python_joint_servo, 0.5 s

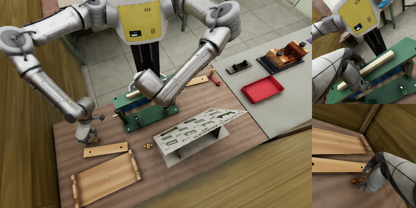R joints 94 65 -118 95 -123 50 -77, 655 -374 883, 1 0 -100, 83 -55 0, 21, tips 14 25 134, 17 77 136, 6 47 80, -11 43 72. L joints 105 33 -101 77 -31 86 66, 514 -24 1093, 0 2 -100, 96 27 0, 55, tips 12 -14 134, 25 -85 135, 7 -85 135, -11 -86 131. Torso joints 727. Base. Camera 896 -8 1687, -44 2 -90, 15 99 -5
right.servo_j([1.637, 1.134, -2.067, 1.653, -2.144, 0.879, -1.341])
right.gripper.move(0.021)
right.move_thumb(0.014, 0.025, 0.134)
right.move_index(0.017, 0.077, 0.136)
right.move_middle(0.006, 0.047, 0.080)
right.move_ring(-0.011, 0.043, 0.072)
left.servo_j([1.830, 0.582, -1.770, 1.336, -0.534, 1.504, 1.156])
left.gripper.move(0.055)
left.move_thumb(0.012, -0.014, 0.134)
left.move_index(0.025, -0.085, 0.135)
left.move_middle(0.007, -0.085, 0.135)
left.move_ring(-0.011, -0.086, 0.131)
torso.move(0.727)
base.move(0.000, 0.000, 0.000)

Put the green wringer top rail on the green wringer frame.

right.move_thumb(0.015, 0.025, 0.134)
left.servo_j([1.819, 0.533, -1.765, 1.302, -0.539, 1.497, 1.139])
left.gripper.move(0.041)
left.move_thumb(0.014, -0.058, 0.121)
left.move_index(0.023, -0.058, 0.129)
left.move_middle(0.007, -0.073, 0.132)
left.move_ring(-0.010, -0.079, 0.130)
